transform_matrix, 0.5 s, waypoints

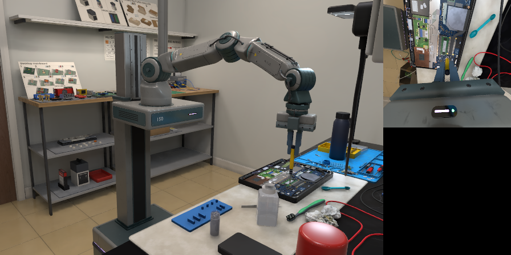R 748 11 134, 1 0 -100, 97 24 1, 10. Base. Camera 1150 -848 409, -69 69 -23, 70 71 2
matrix: -0.240 0.971 0.012 0.748 0.971 0.240 0.001 0.011 -0.002 0.011 -1.000 0.134; gripper: 0.010
base: 0.000 0.000 0.000

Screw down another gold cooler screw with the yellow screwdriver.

matrix: -0.969 0.246 0.014 0.744 0.246 0.969 0.006 0.007 -0.012 0.009 -1.000 0.134; gripper: 0.000
base: 0.000 0.000 0.001
